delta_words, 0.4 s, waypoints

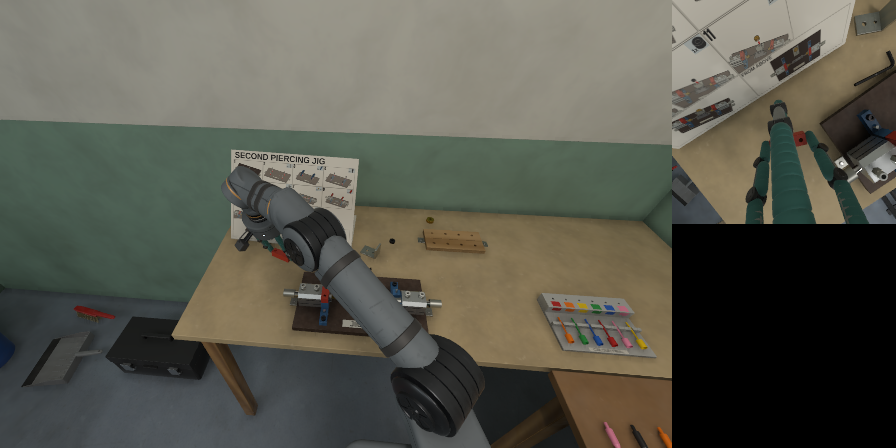R -156 641 627, 15 94 30, 99 -17 2, 70. Base. Camera 715, 0 66 75, 100 0 0

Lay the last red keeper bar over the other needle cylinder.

R right 65 up 25 near 35 ccw 25 close 9 B500500500
